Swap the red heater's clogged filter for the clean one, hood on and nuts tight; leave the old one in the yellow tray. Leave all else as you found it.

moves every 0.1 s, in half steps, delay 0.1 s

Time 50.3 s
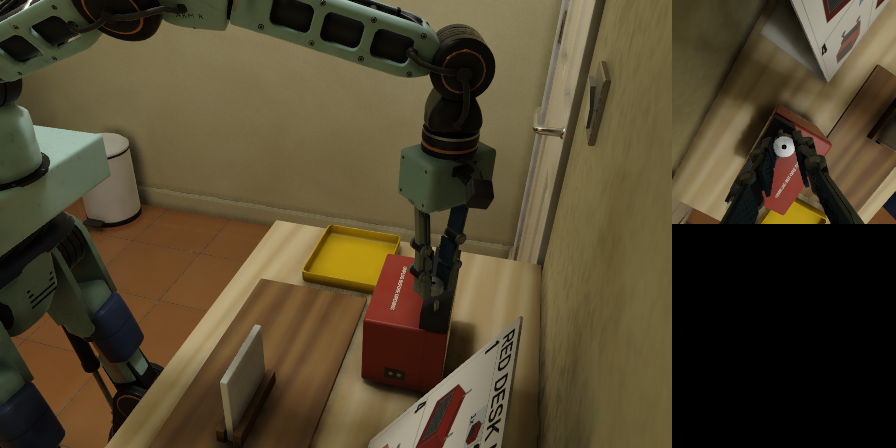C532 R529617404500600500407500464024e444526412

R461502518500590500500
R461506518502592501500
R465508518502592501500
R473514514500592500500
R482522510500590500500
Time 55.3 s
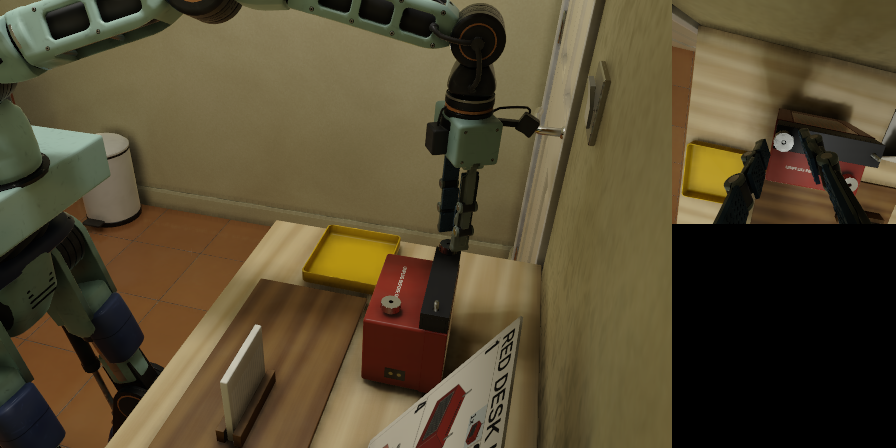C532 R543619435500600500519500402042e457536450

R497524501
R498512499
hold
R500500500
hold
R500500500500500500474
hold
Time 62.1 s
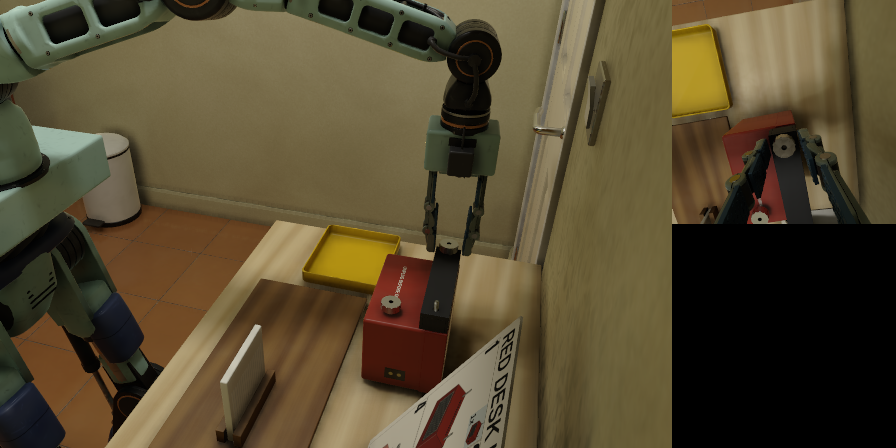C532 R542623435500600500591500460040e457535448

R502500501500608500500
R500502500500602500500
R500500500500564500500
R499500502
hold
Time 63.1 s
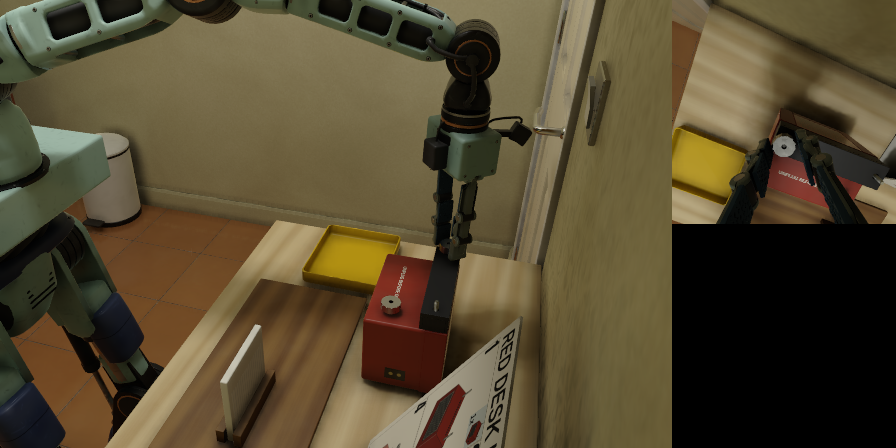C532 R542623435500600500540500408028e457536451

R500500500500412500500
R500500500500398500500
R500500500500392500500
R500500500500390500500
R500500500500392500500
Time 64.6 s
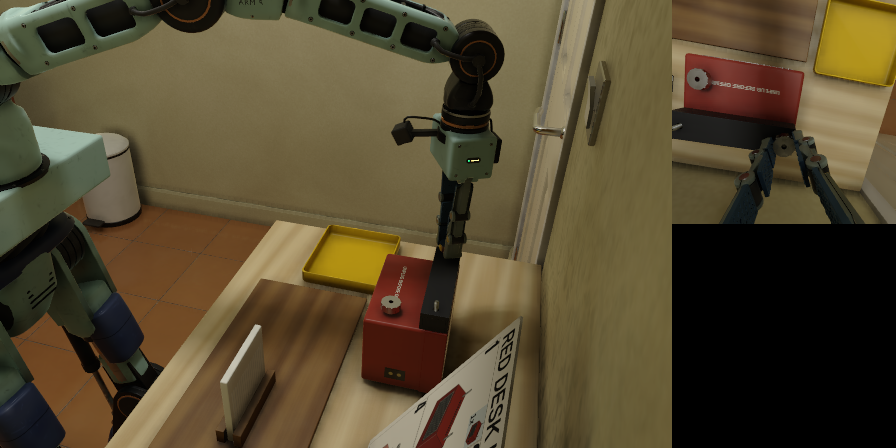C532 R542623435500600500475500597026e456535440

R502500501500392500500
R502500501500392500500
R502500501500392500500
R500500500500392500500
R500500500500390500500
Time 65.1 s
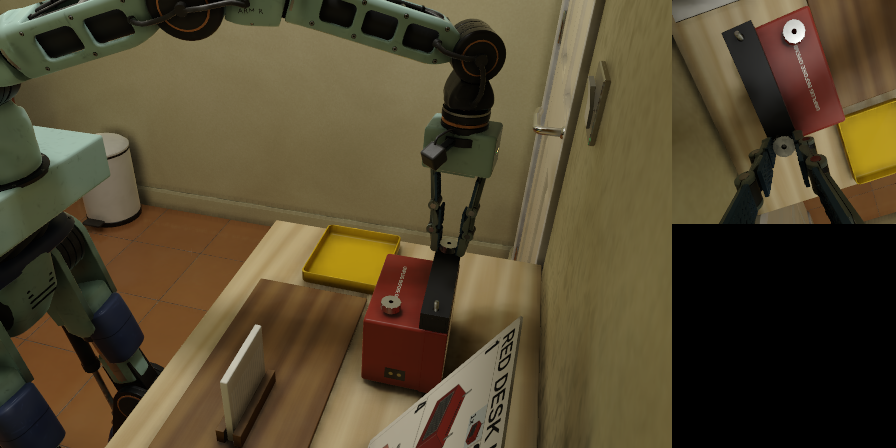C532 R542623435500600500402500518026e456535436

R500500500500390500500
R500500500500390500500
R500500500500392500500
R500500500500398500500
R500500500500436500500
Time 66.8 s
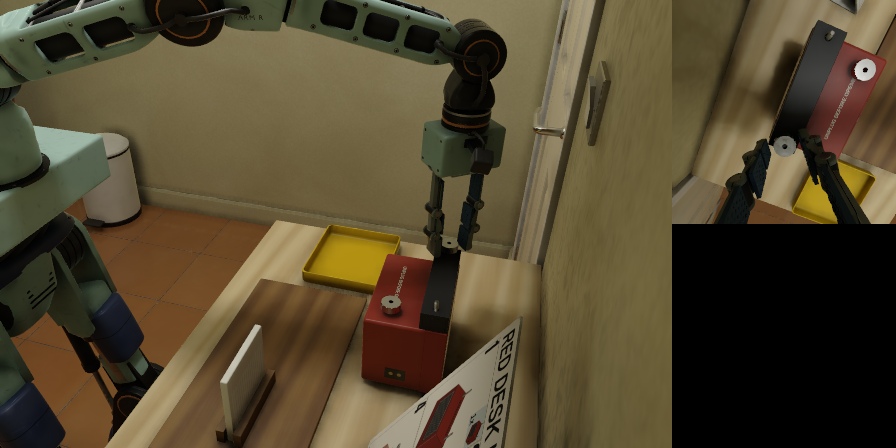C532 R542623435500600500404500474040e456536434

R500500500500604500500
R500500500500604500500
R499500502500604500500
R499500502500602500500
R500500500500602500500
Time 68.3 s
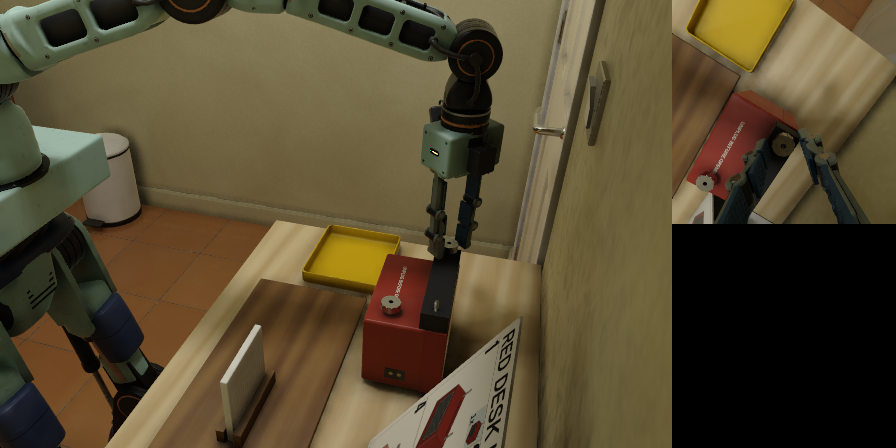C532 R542623435500600500594500534040e457535446

R500500500500604500500
R500500500500604500500
R500500500500604500500
R500500500500604500500
R500500500500602500500
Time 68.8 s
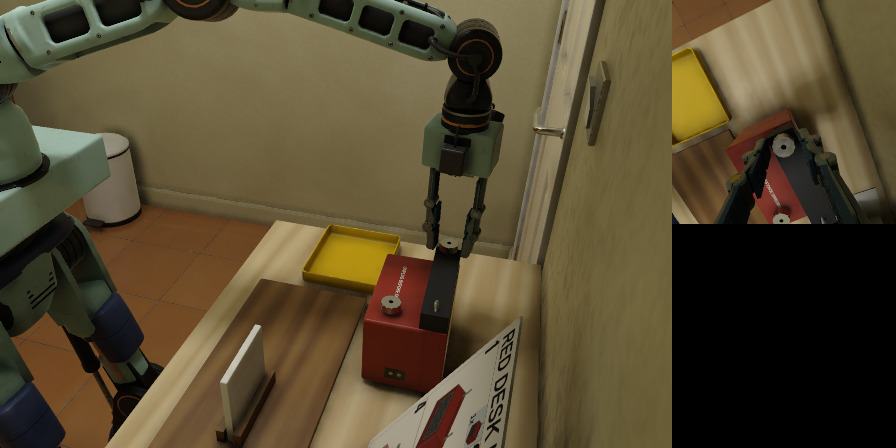C532 R542623435500600500579500439040e457536449

R500500500500594500500
R500500500500560500500
hold
R501500498500504500500
hold
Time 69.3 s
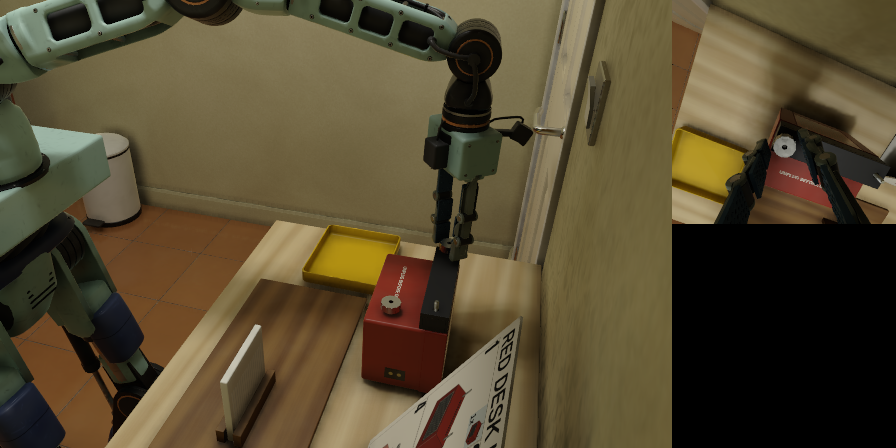C532 R542623435500600500535500406040e457536450

R500500500
R500500500500498500476
hold
R498500499
hold
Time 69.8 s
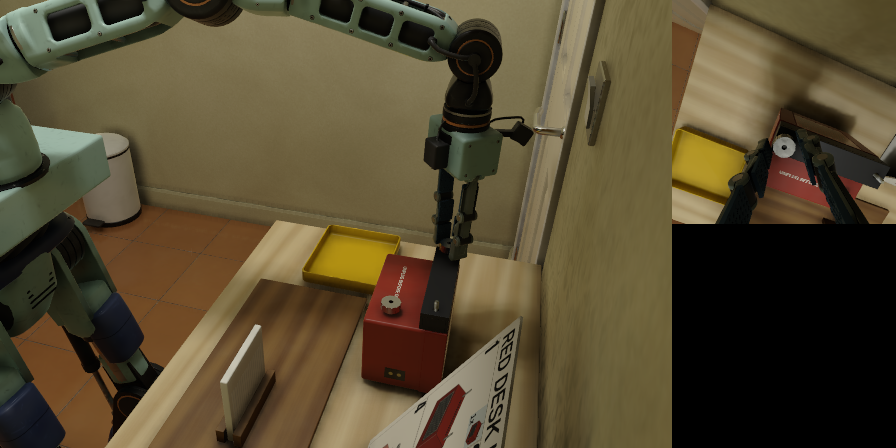C532 R542623435499600500535500406026e457536450

hold
hold
R498500499500496500500
R500500500500468500500
R500500500500434500500
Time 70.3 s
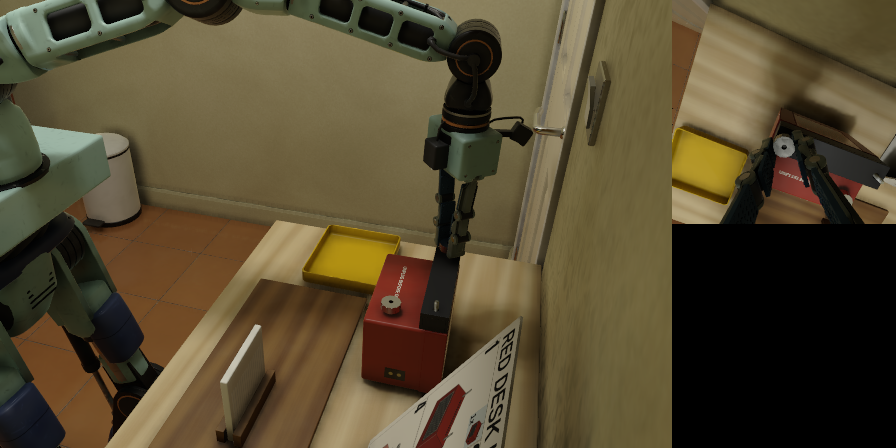C532 R542623435500600500540500408024e457536450

R500500500500410500500
R500500500500398500500
R500500500500392500500
R501500498500390500500
R501500498500390500500
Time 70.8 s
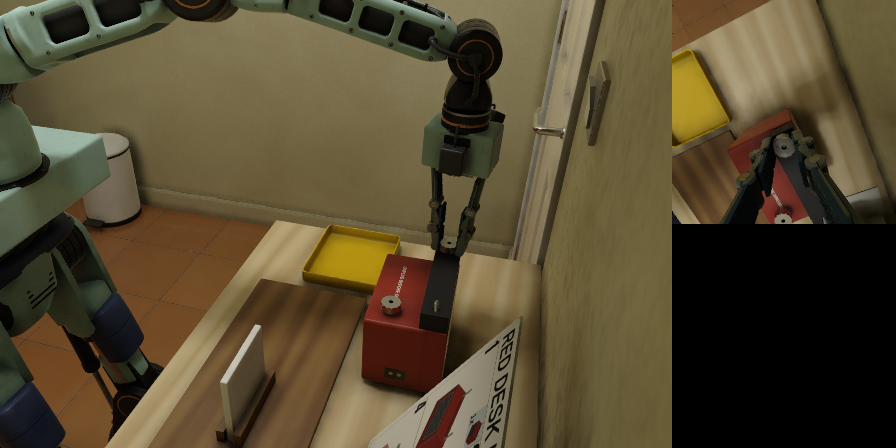C532 R542623435499600500593501464024e457535448

R501500498500392500500
R501500498500392500500
R501500498500390500500
R501500498500392500500
R503500499500390500500
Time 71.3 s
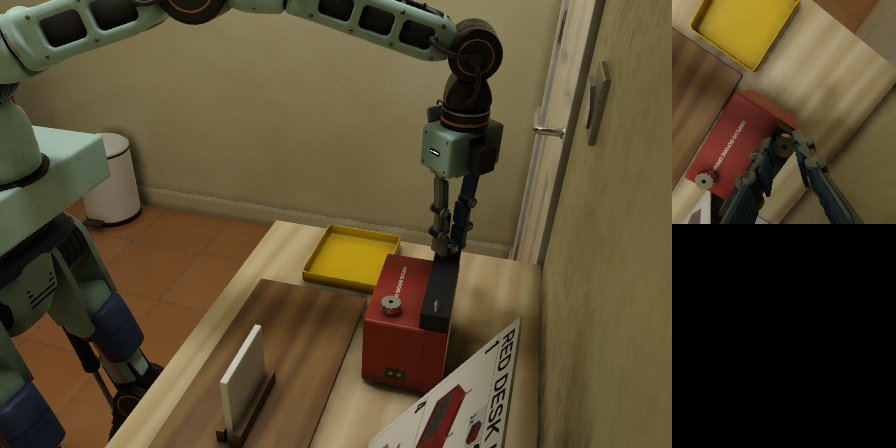C532 R542622435500600500571500571024e456534443

R503500499500392500500
R503500499500390500500
R503500499500390500500
R503500499500390500500
R503500499500392500500
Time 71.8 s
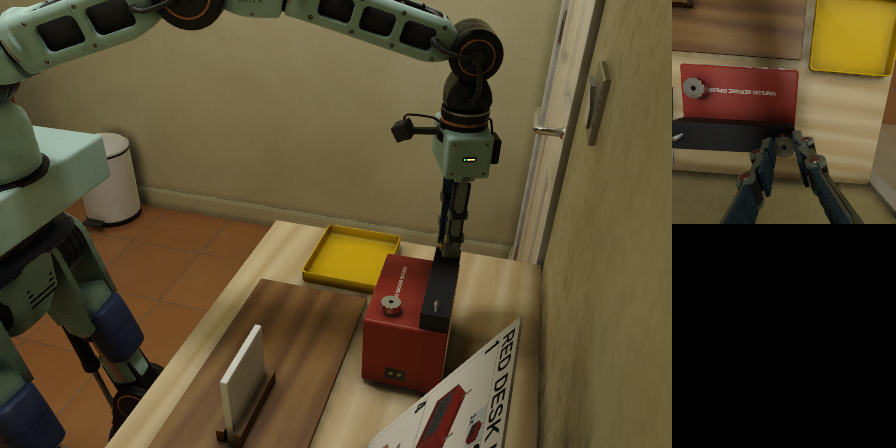C532 R542622435500600500475500597024e456534439

R502500501500392500500
R502500501500390500500
R502500501500390500500
R502500501500392500500
R502500501500392500500
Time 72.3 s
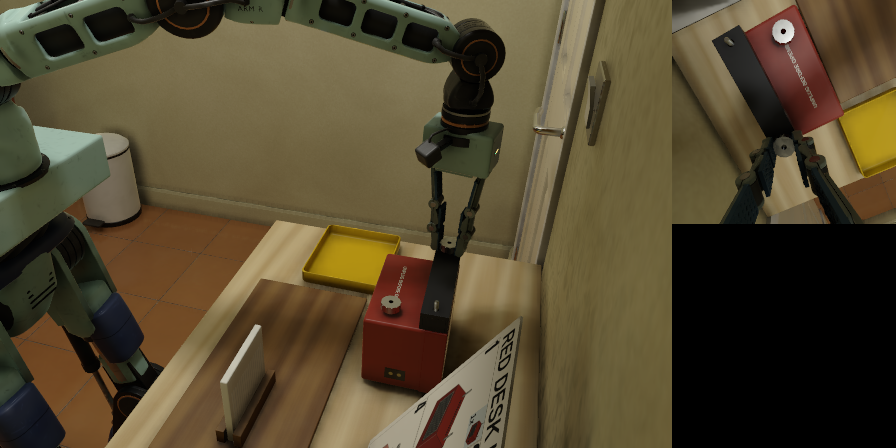C532 R542622435500600500404500528024e456535436

R502500501500390500500
R502500501500390500500
R502500501500392500500
R502500501500400500500e497506482
R500500500500436500500
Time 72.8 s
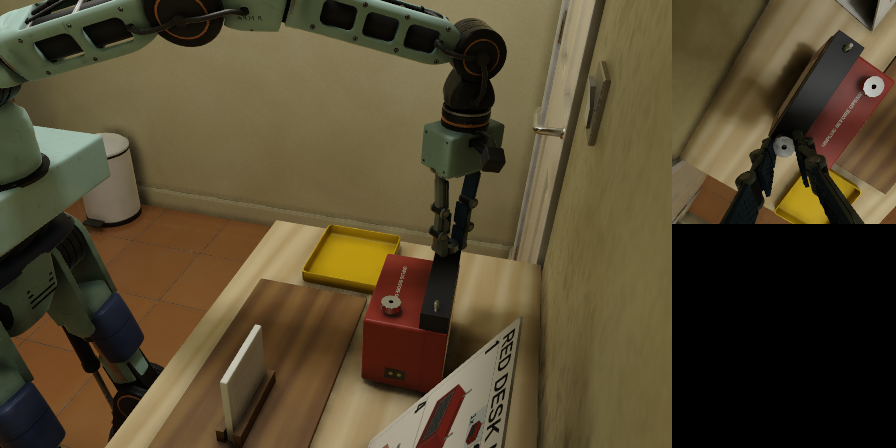C532 R542622435500600500427500432024e456537432

hold
hold
hold
R501500503500516500516
R501500503500536500500
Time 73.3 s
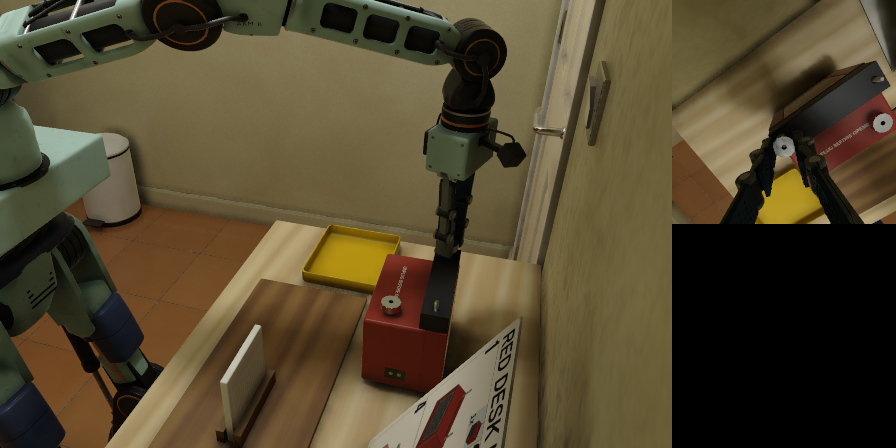C532 R542622435500600500439500421024e456537431

R501500503500564500500
R500500500500590500500
R500500500500602500500
R500500500500602500500
R500500500500604500500
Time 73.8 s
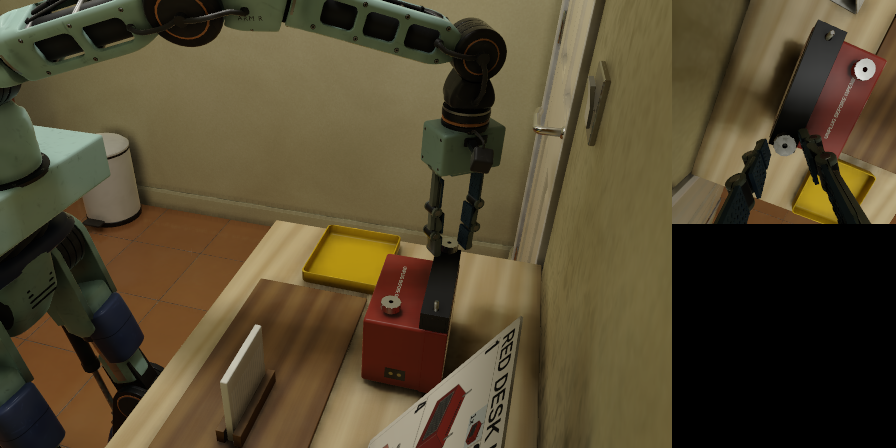C532 R542622436500600500401500483040e456536434

R498500499500604500500
R500500500500602500500
R500500500500602500500
R500500500500604500500
R500500500500604500500
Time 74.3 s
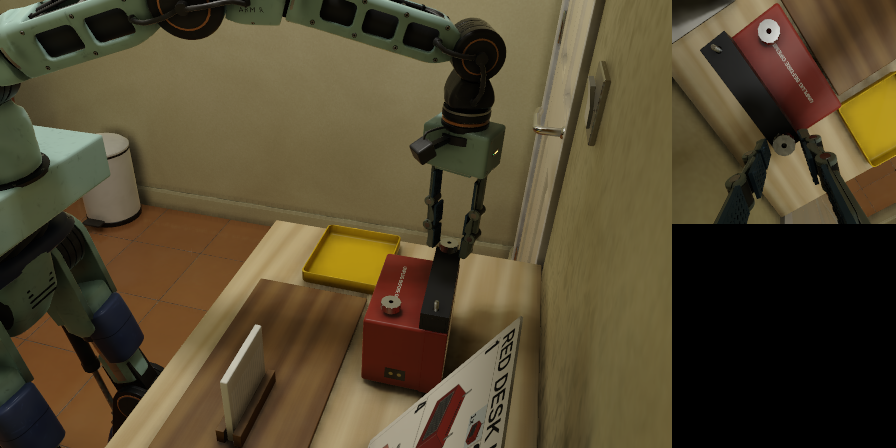C532 R542622435500600500431500573040e456535438

R500500500501604498500
R500500500501602498500
R498498499500602500500
R500500500500602500500
R500500500500604500500
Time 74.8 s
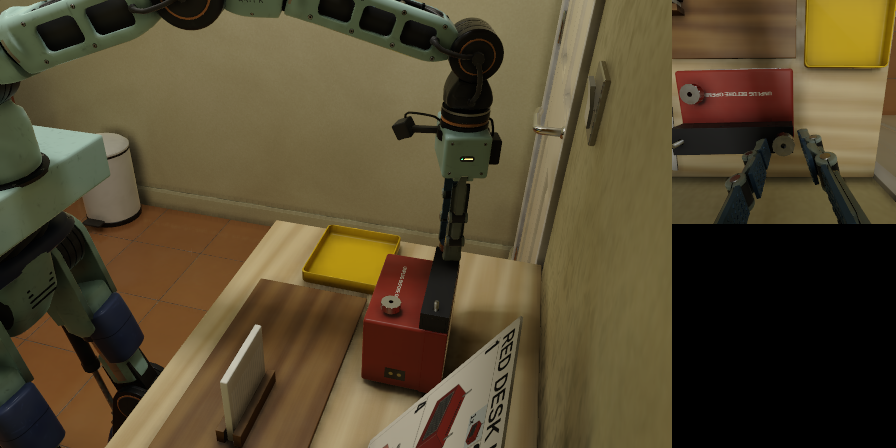C532 R542622435500600500523500597040e456534441

R500502500500604500500
R500502500500602500500
R499500502500602500500
R500498500500604500500
R500500500500604500500
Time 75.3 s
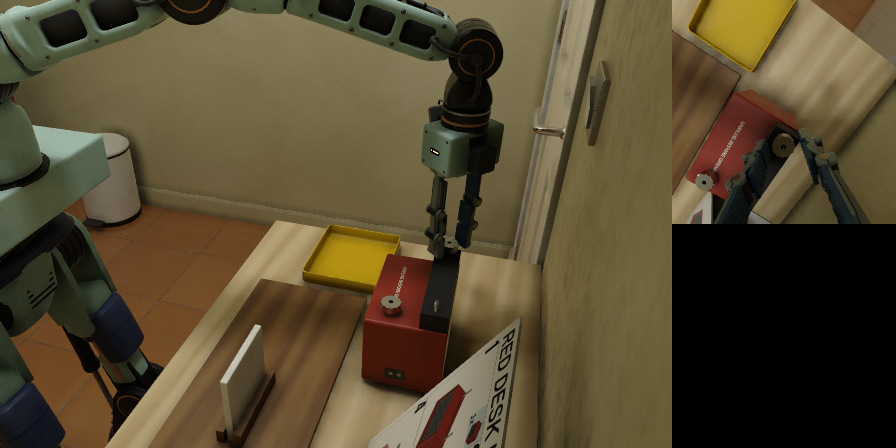C532 R542622435500600500594500535040e457535445

R500502500501602498500
R500500500501602498500
R500498500500604500500
R500500500500604500500
R500500500500604500500
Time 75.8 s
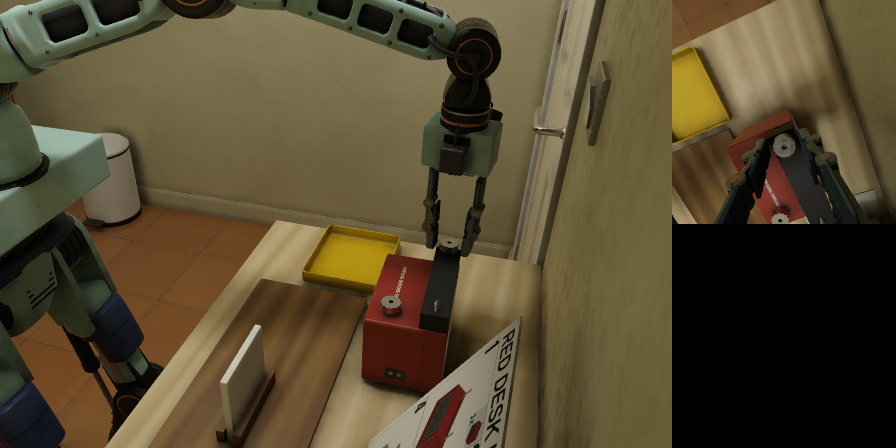C532 R542622435500600500580500440040e457535449

R500500500500596500500
R501500498500560500500
R500500500
R499500502500502500500
hold
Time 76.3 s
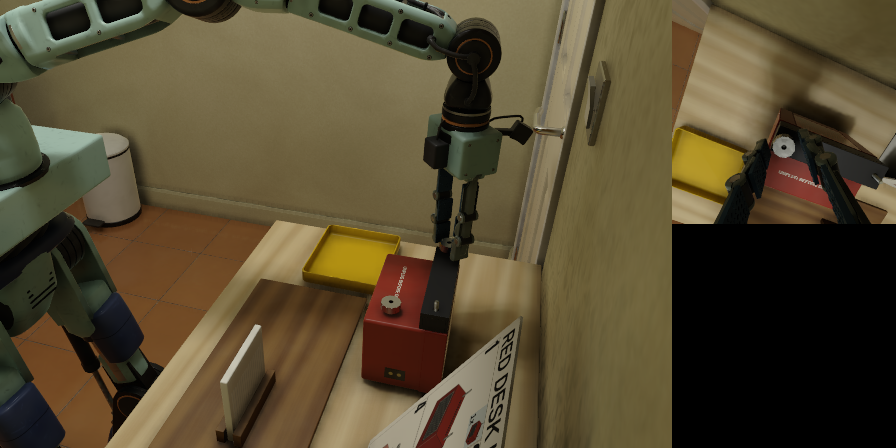C532 R542622435500600500536500407040e457535450

R500500500500500500476
hold
hold
hold
hold
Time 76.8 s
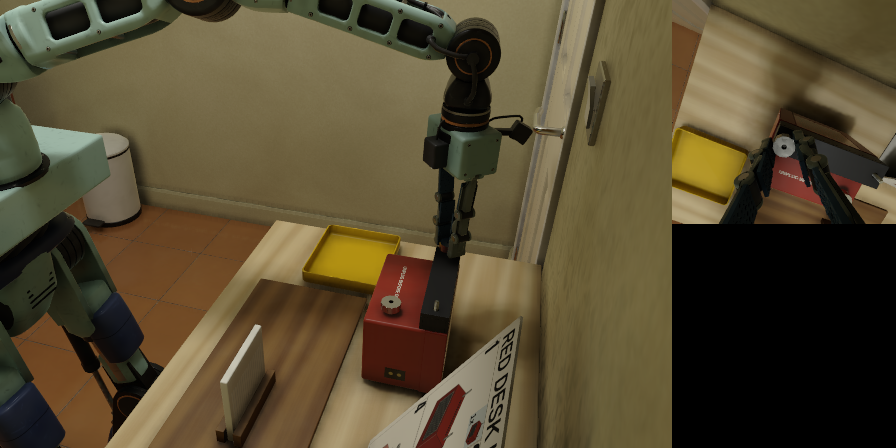C532 R542622435500600500536500407026e457535450

hold
R500500500500494500500
R500500500500466500500
R500500500500434500500
R500500500500410500500
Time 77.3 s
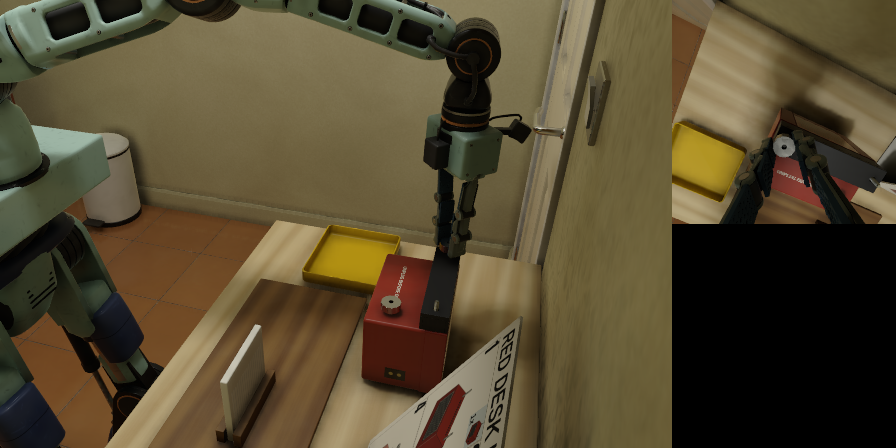C532 R542622435500600500552500415026e457535449

R500500500500398500500
R500500500500394500500
R500500500500390500500
R500500500500390500500
R500500500500390500500
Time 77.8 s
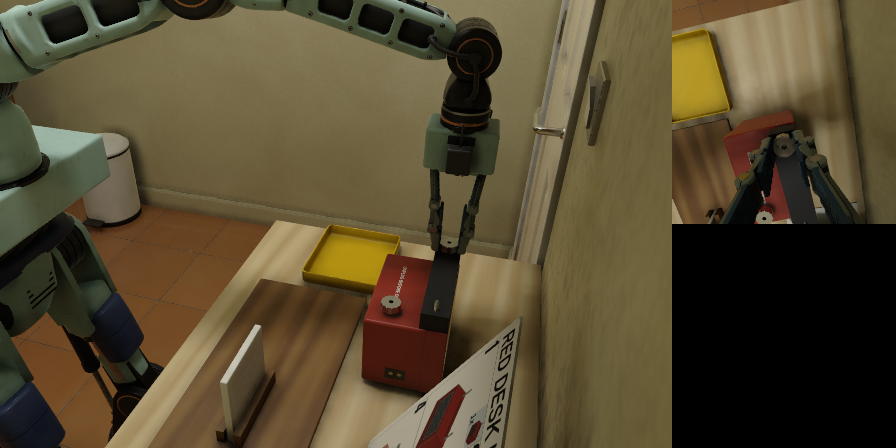C532 R542622435500600500600500497026e457534446

R501500498500392500500
R503500499500392500500
R503500499500392500500
R503500499500390500500
R503500499500392500500
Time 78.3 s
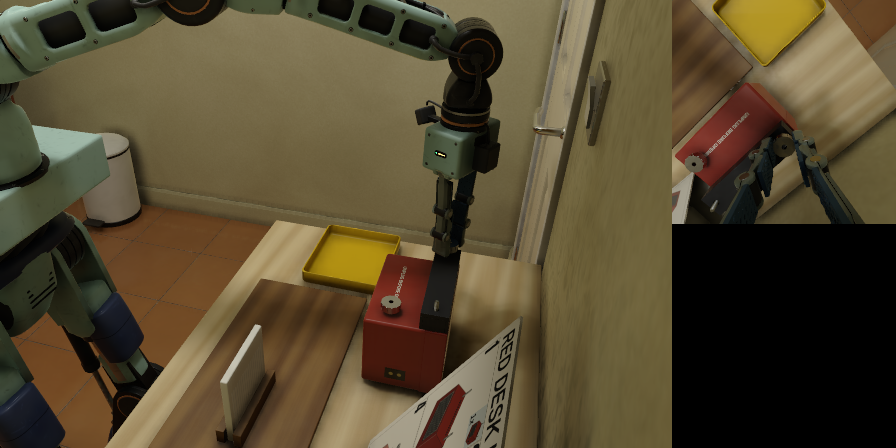C532 R542622435500600500554500584026e456534442

R502500501500392500500
R502500501500392500500
R503500502500392500500
R503500502500392500500
R503500502501390498500
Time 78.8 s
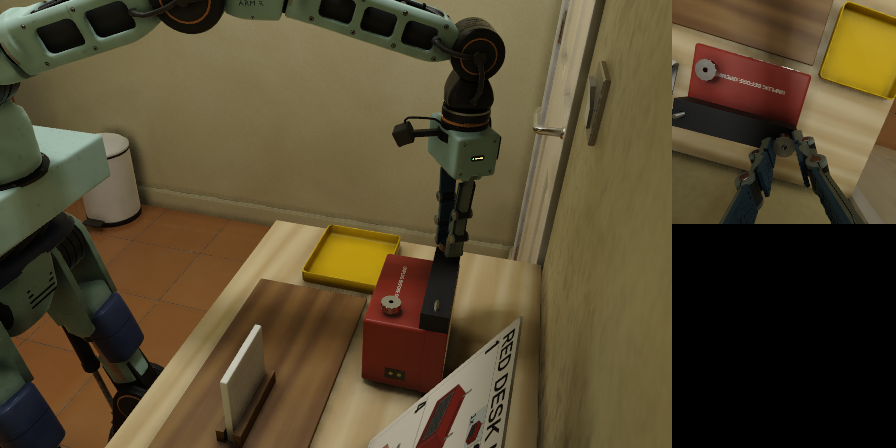C532 R542622435499600500455500589026e456535438

R503502502501390498500
R503502502501390498500
R503502502500392500500
R502502504500392500500
R501502503501390498500
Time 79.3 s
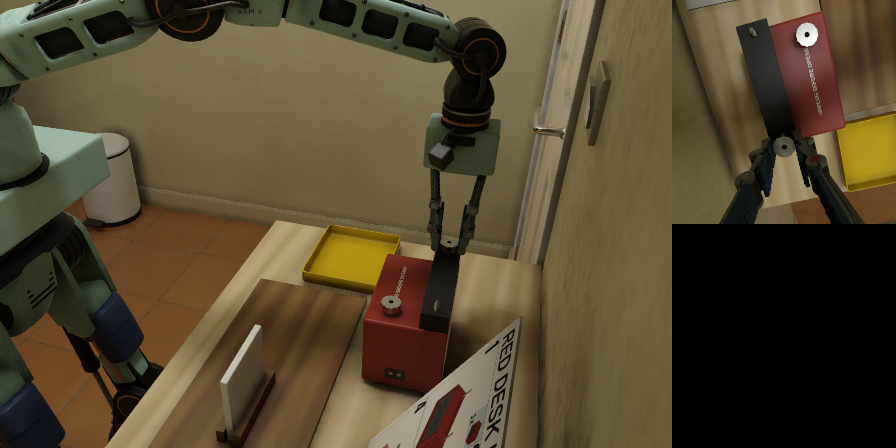C532 R542622435499600500401499517026e456536435

R501502503503390499500
R501502503502390501500
R501502503500398500500
R501502503500438500500
R501502503500478500500
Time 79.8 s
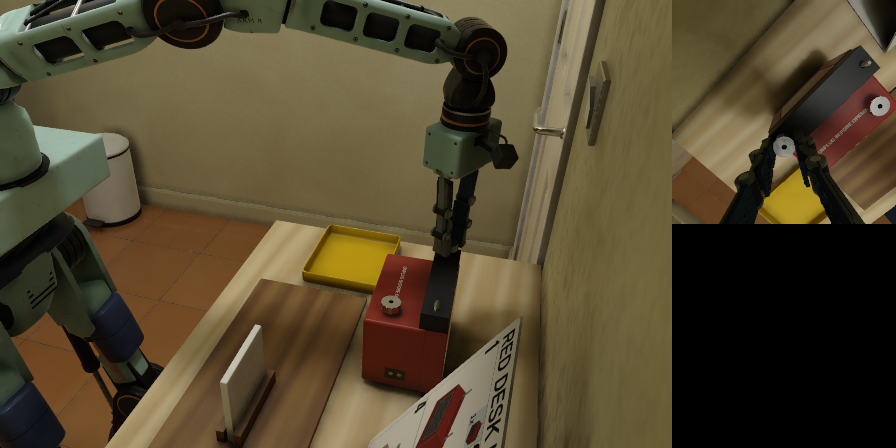C532 R542622435500600500434500425026e456536432

hold
R501502503502500501500
hold
hold
R501502503500516500514
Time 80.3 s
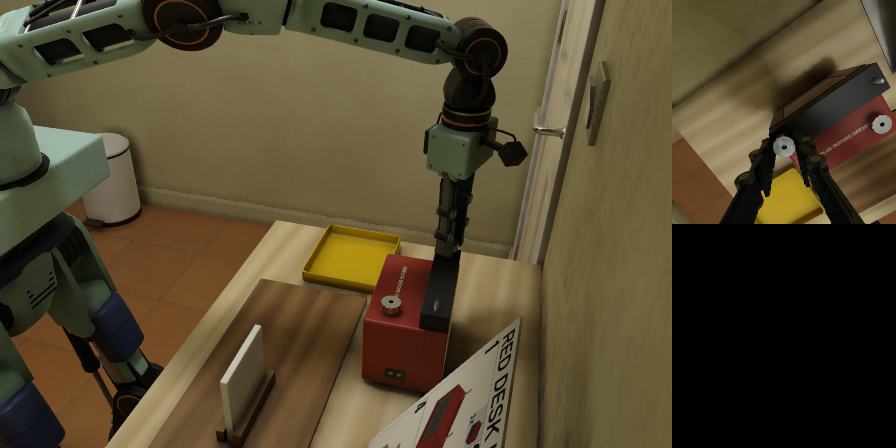C532 R542622435500600500442500419026e456537432

R501502503500536500500
R500500500500568500500
R499498497501594498500
R500498500500606500500
R500500500500608500500
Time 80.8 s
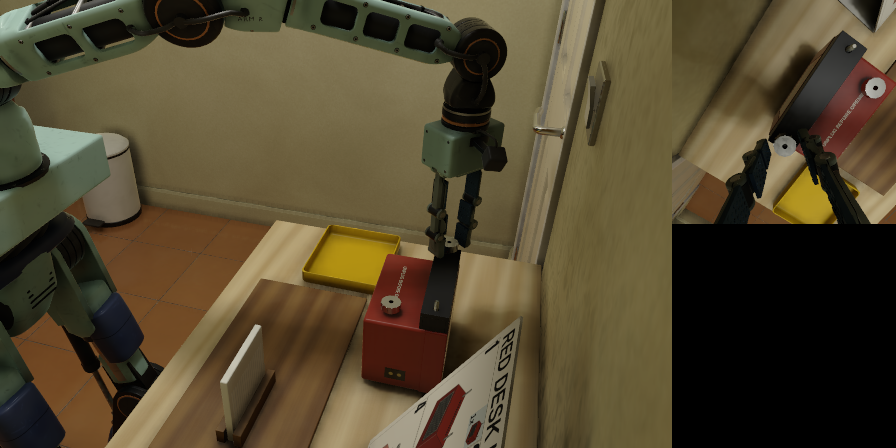C532 R542622435500600500407500464040e456536434

R500502500500606500500
R498500499500606500500
R500500500500608500500
R500500500500606500500
R500500500500606500500
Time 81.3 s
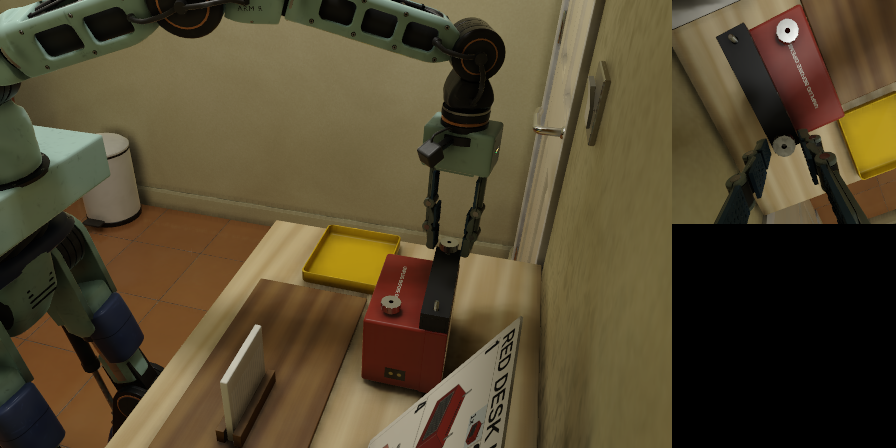C532 R542622435500600500420500561040e456535438

R500500500500608500500
R500500500500608500500
R500498500500606500500
R500498500500608500500
R500500500500606500500
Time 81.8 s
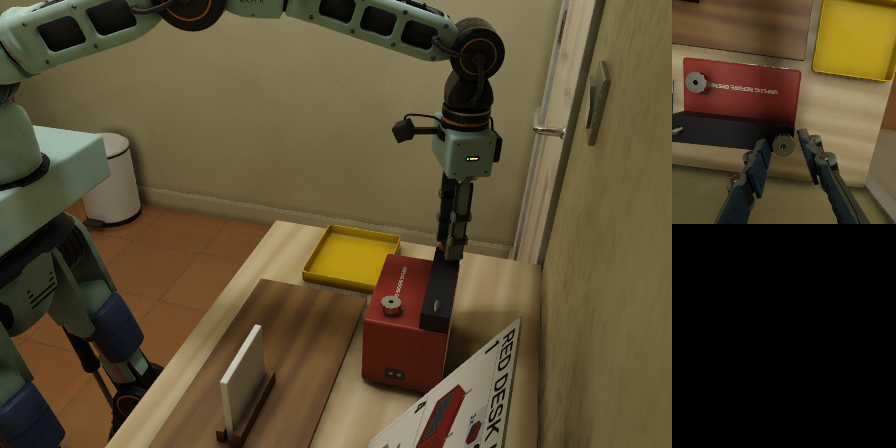C532 R542622435500600500500500600040e456534441

R500502500500608500500
R500500500501606498500
R500500500501606498500
R500500500500606500500
R500502500500606500500
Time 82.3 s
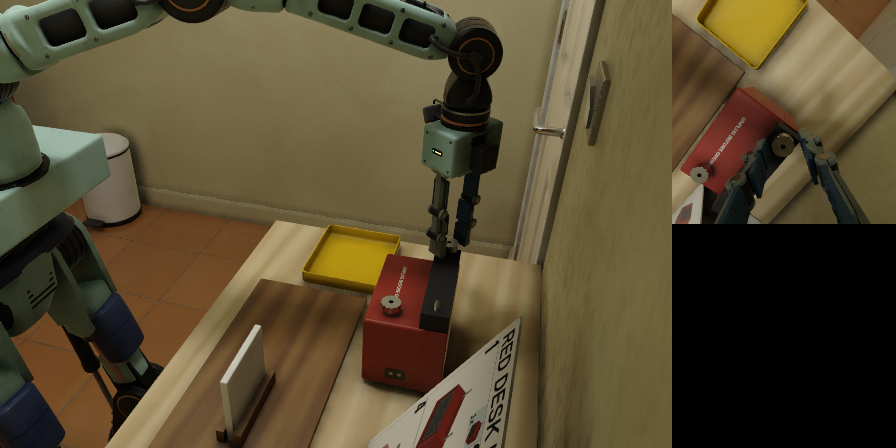C532 R542622435500600500590500543040e457534445

R500500500500606500500
R500498500500608500500
R500500500500606500500
R500500500500606500500
R500500500500598500500
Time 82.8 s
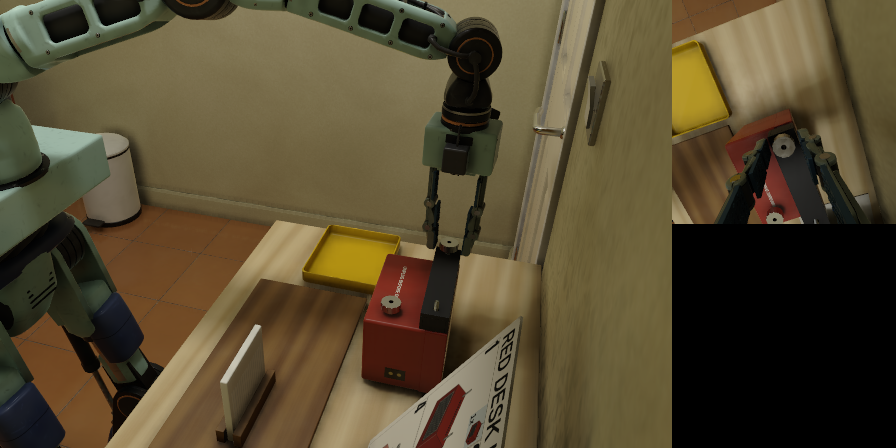C532 R542622435500600500584500446040e457535449

R500500500500562500500
R500500500500522500500
R500500500
hold
R500500500500500500476
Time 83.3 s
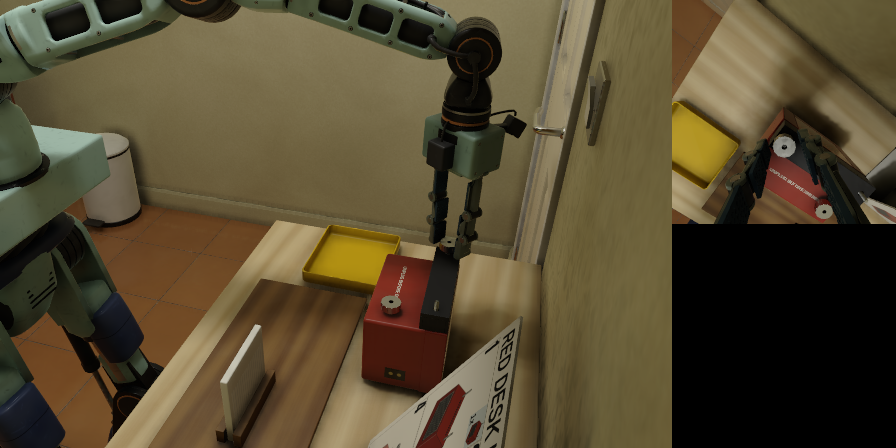C532 R542622435500600500558500419040e457536449

R498500499
hold
hold
hold
hold
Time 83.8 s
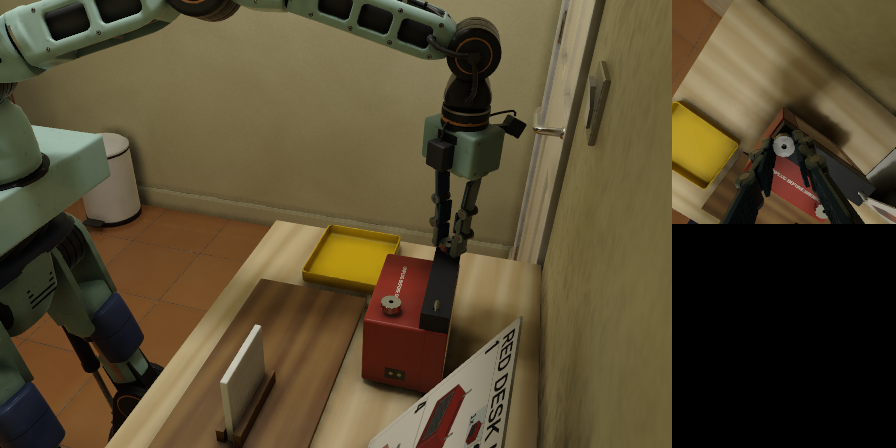C532 R542622435500600500558500418024e457535449

R500500500500494500500
R500500500500466500500
R500500500500434500500
R500500500500412500500
R500500500500404500500
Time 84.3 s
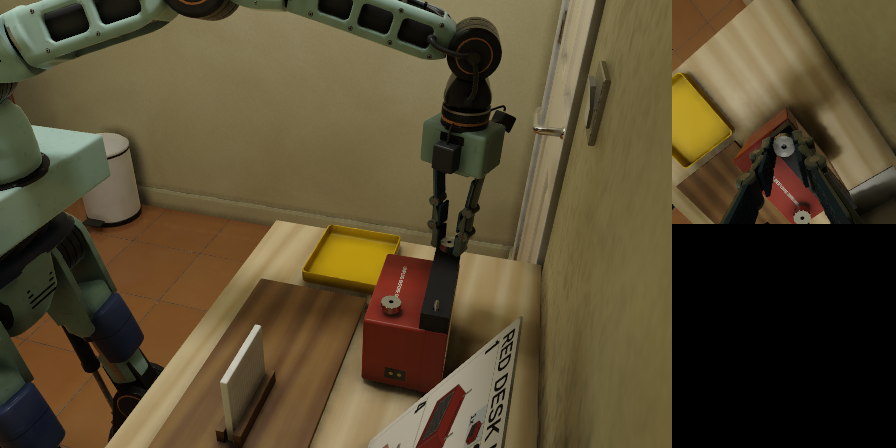C532 R542622435500600500582500443024e457535449

R500500500500398500500
R500500500500396500500
R501500498500396500500
R501500498500398500500
R500500500500396500500
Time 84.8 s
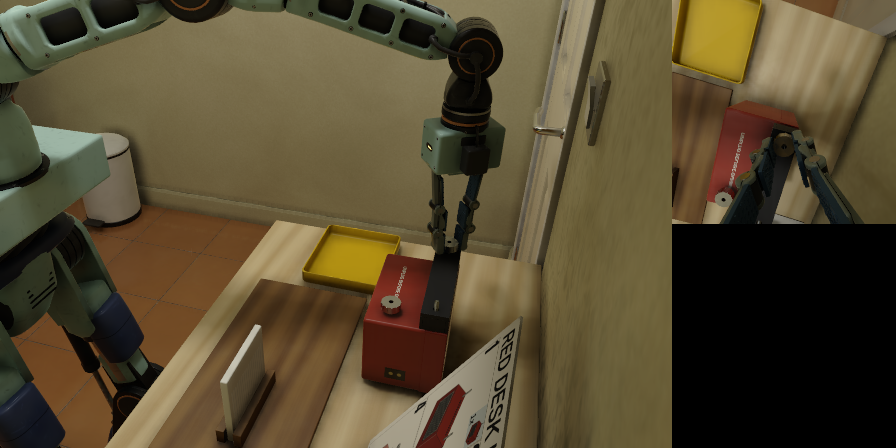C532 R542622435500600500593500536024e457534445

R500500500500398500500
R500500500500396500500
R500500500500398500500
R500500500500396500500
R500500500500396500500
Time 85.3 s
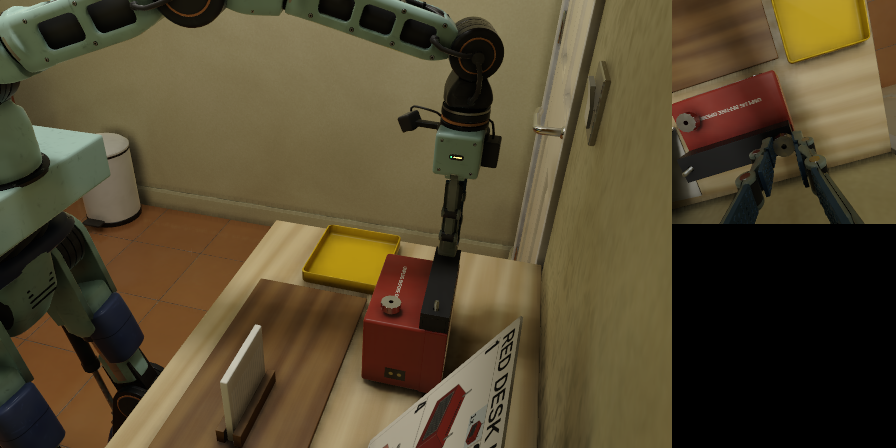C532 R542622435500600500522500597024e456534442

R500500500500396500500
R502500501500396500500
R502500501500396500500
R502500501500398500500
R502500501500398500500
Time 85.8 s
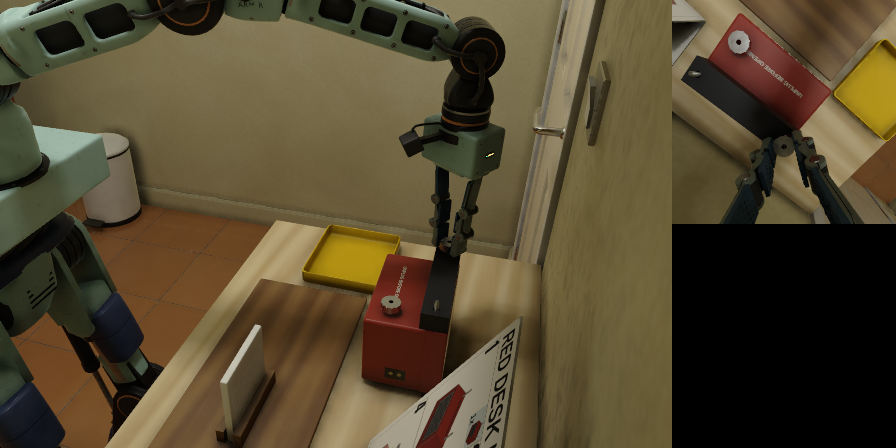C532 R542622435500600500424500565024e456535437

R502500501500396500500
R502500501500396500500
R500500500500396500500
R500500500500396500500
R502502501500396500500
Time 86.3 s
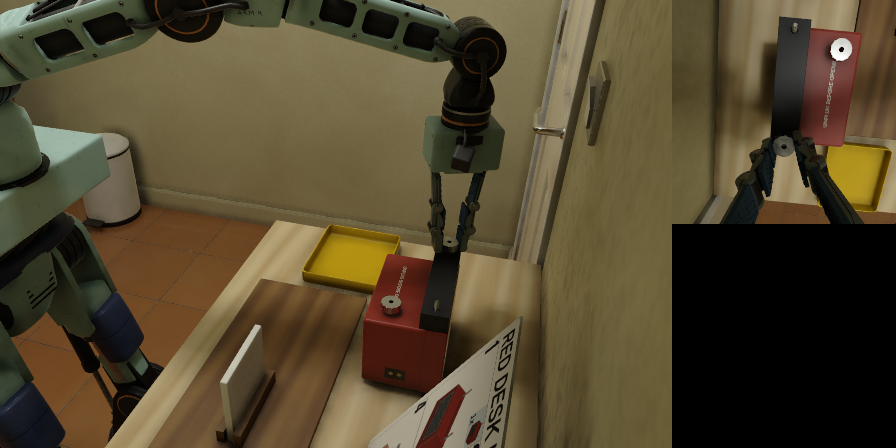C532 R542622435500600500404500472024e456535434

R502502501500398500500
R500500500500404500500
R500500500500440500500
R500500500500480500500
hold
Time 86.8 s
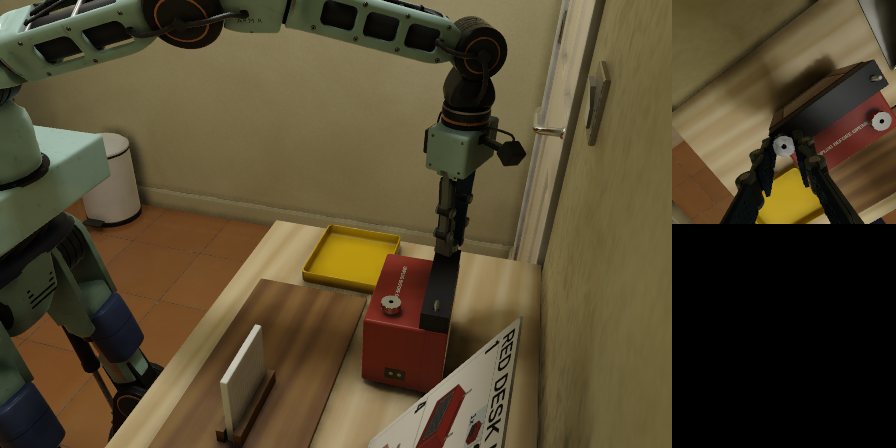C532 R542622435500600500441500420024e456536432

hold
R500498500
R500494500
R500490500
R500490500
R500490500
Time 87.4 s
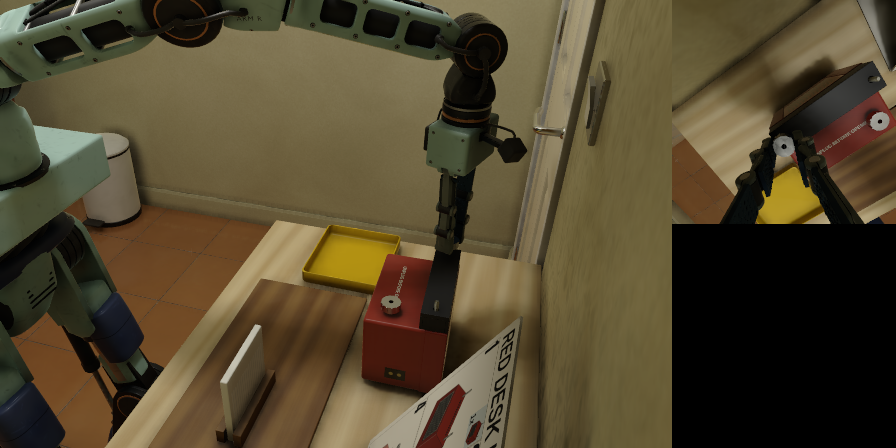C532 R542620435500600500440500420024e456536432

R500490500
R500492500
hold
hold
hold
R494492501500506500500
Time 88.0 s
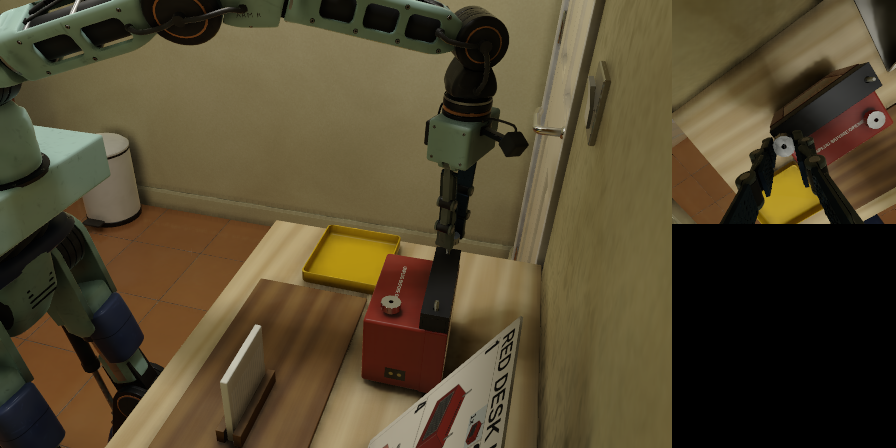C532 R542619435500600500440500420024e456535432

R483484504500514500500e484470488
R465488504500522500500
R446500506502528501500
R439508507502530501500
R442512506500532500500
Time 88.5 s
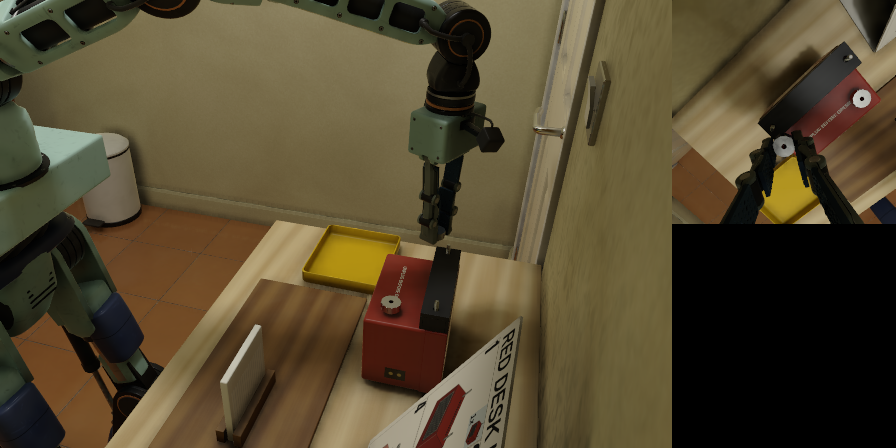C532 R535617436500600500428500430024e450525429

R462524504500530500500
R482534503502526501500
R493538503501522503500
R497536501499516502500
R498532499500508500500
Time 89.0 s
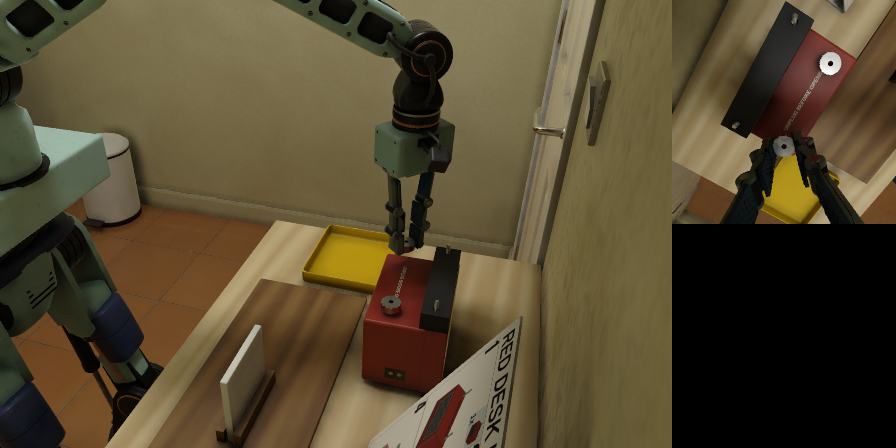C532 R526625438499600500412500453024e447519429

R500526500
R500514500
hold
hold
R500500500500500500518
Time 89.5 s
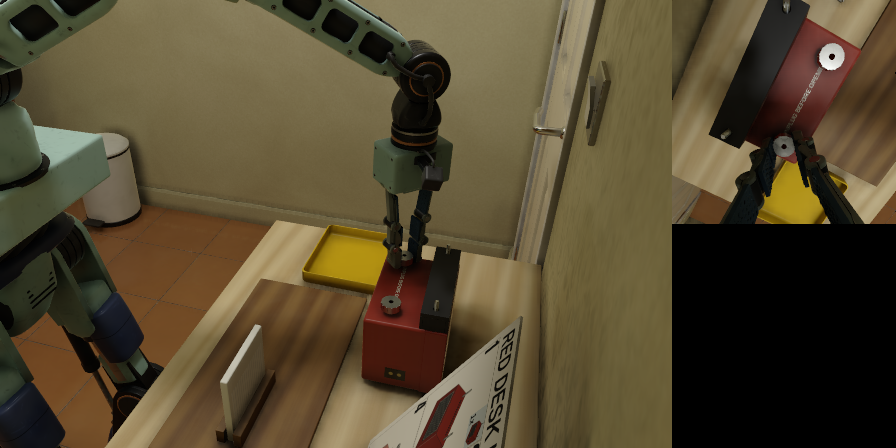C532 R526630438500600500411500455024e448521429

hold
hold
hold
hold
hold
R500494500500504500500
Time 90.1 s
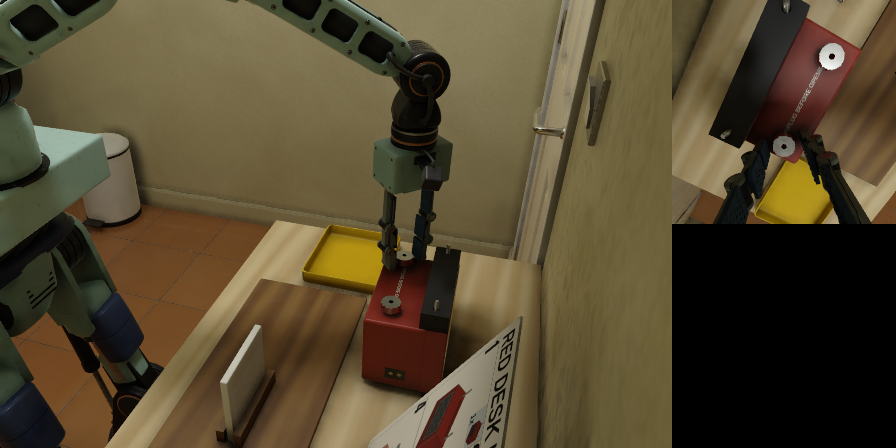C532 R526630438500600500411500455042e448521429

R500482500500512500500
R500470500500520500500
R501460498500526500500
R503458495500530500516
R506462490500530500500
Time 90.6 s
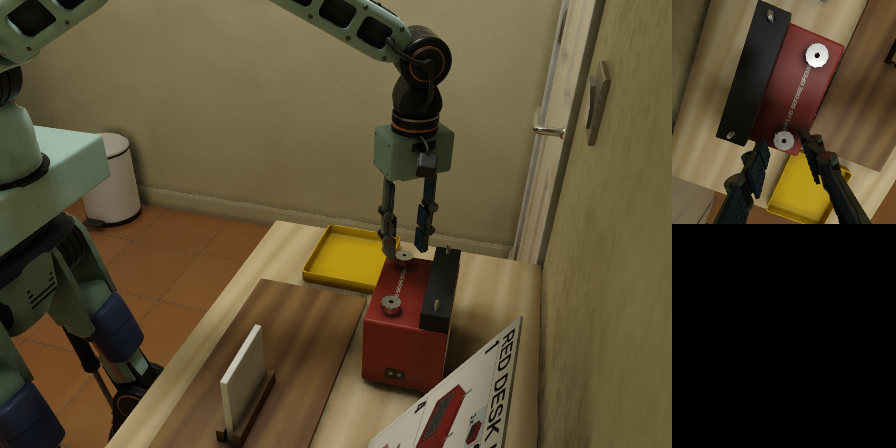C532 R526622437500600500404500470042e446517430

R513472480500532500500
R519482469500534500500
R522494464500534500500
R527500458500532500500
R524504458500530500500
